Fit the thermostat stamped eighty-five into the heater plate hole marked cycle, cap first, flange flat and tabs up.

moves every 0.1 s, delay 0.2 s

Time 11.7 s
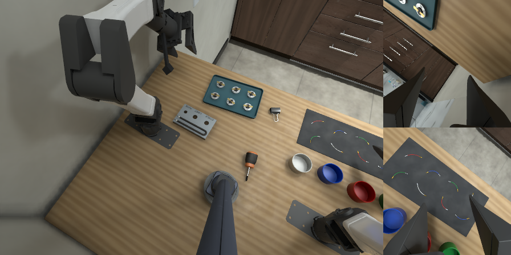C565 R630628298506586550591475533075 L490629380549579538413543523075

hold
L504500497496498498500
L511500492488494495500
L520501486479488492500
L528500481471484491500
L533501477467481491500
L535502476464480493500
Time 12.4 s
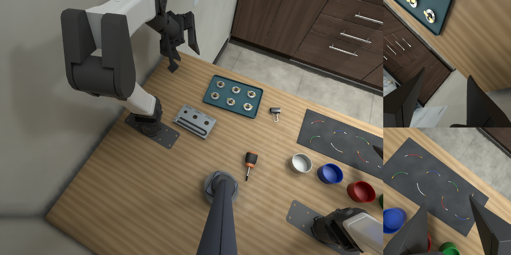C565 R630628298506586550591475533075 L495630377551581529414551508075

L535503475463479496500
L534504475463478499500
L534504475463477502500
L534505476463477504500
L532505478466478507500
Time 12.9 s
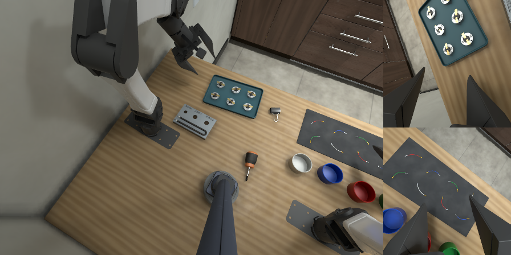C565 R630628298506586550591475533075 L509631366552585500424546454075

L528506479469481508500
L524506482475484509500
L519505485480487508500
L514503490486491506500
hold
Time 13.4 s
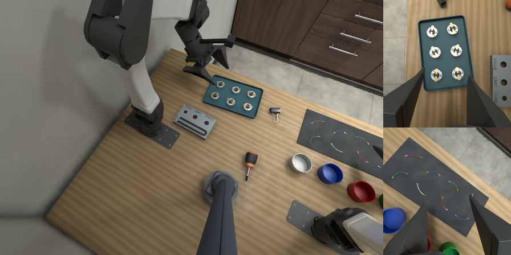C565 R630628298506586550591475533075 L522634357547585475441510420075

L504500498
hold
L501500499499500500460
L500509508499495500460
L499524521500487500460
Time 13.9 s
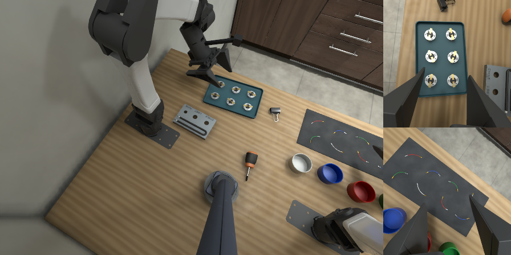C565 R630628298506586550591475533075 L524635355545584471445500416073

L499536526500483501500
L500540522500482501500
L502532514500487501500
L502521506
L500511504
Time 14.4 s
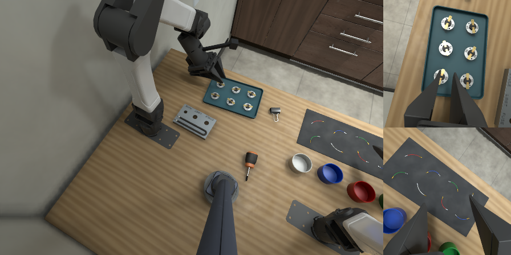C565 R630628298506586550591475534075 L524646363549585480462501408022

hold
L499504499499499501500
hold
hold
L499504501
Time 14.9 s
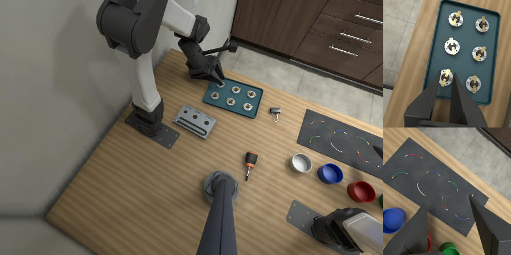C565 R630628298506586550591475533075 L525649364550585482465501406022

L500507501
L500509500
L499509501
L499507501500499500500
hold
hold
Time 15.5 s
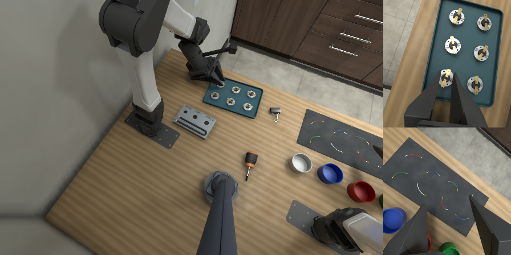C565 R630628298506586550591475533075 L525651365550585482466500406022

hold
L499502500500499501478
hold
L499502500
hold
